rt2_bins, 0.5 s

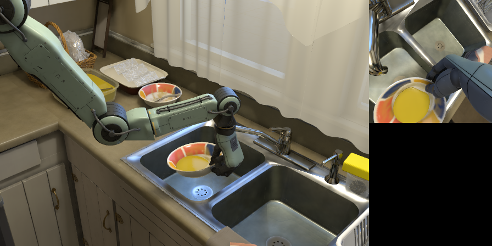R 575 -232 979, -11 58 -81, 15 -80 -59, 0, tips 19 47 148, 31 64 149, 7 65 150, -13 52 67. Camera -249 -966 1803, 58 63 -52, 74 -68 1

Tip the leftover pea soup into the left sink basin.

0 128 129 127 119 127 128 254 128 128 128 128 128 128 128 128 128 128 128 128
